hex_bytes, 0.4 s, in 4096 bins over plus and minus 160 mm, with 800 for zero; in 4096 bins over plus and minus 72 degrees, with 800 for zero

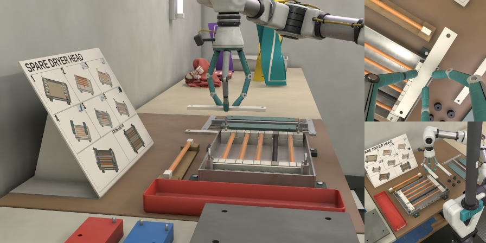R 117 228 1254, 0 100 -1, 19 1 98, 30, tips 0 -24 200, 18 11 199, -17 11 199. Camera 325, 0 21 98, 100 0 0

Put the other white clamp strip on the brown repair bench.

94CBD3998800800800E98800800800800800800800800800
